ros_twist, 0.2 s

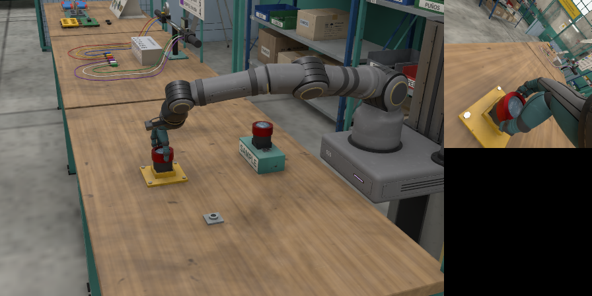R 646 -112 72, 0 0 -100, 13 -99 0, 56, tips 14 5 104, 21 73 105, 4 73 105. Base. Camera 887 1089 653, -29 -86 -42, -95 32 2

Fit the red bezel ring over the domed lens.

twist: {linear: {x: -0.003, y: 0.001, z: 0.003}, angular: {x: 0.00, y: 0.01, z: 1.47}}
gripper: {position: 0.060}
thumb: {thumb_x: 0.001, thumb_y: -0.012, thumb_z: 0.000}
index: {index_x: 0.000, index_y: 0.016, index_z: 0.000}
middle: {middle_x: 0.002, middle_y: 0.015, middle_z: 0.000}
cmd_vel: {linear: {x: 0.000, y: 0.000}, angular: {z: 0.00}}
